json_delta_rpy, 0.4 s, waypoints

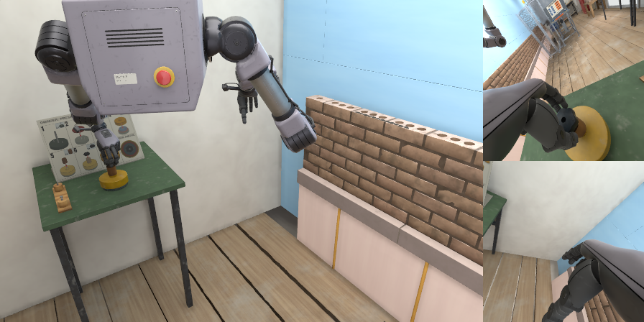R 446 -250 1160, 4 -1 -100, 100 -2 4, 96, tips 15 -12 123, 26 105 124, 5 106 125, -16 106 122, -40 102 103. L 477 342 972, 0 0 -100, 71 71 -1, 48, tips 17 -15 124, 23 -78 126, 5 -78 125, -12 -43 55, -28 -40 51. Base. Camera -888 -205 1607, 90 -2 -44, -4 -100 -4

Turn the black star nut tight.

{"right": {"position": {"x": 0.0, "y": 0.5, "z": -0.1}}, "left": {"position": {"x": -0.6, "y": -0.3, "z": 0.8}, "rotation": {"roll": 0.2, "pitch": -0.3, "yaw": 0.6}, "grip": 0.59, "thumb": {"thumb_x": -1.6, "thumb_y": 4.3, "thumb_z": 0.0}, "index": {"index_x": 0.9, "index_y": -5.3, "index_z": -0.2}, "middle": {"middle_x": 0.0, "middle_y": -4.5, "middle_z": 0.0}, "ring": {"ring_x": 0.2, "ring_y": 2.0, "ring_z": 8.4}, "little": {"little_x": 0.2, "little_y": 1.9, "little_z": 7.1}}, "base": {"forward": 0.1, "left": 0.2, "turn_left": 0.0}}
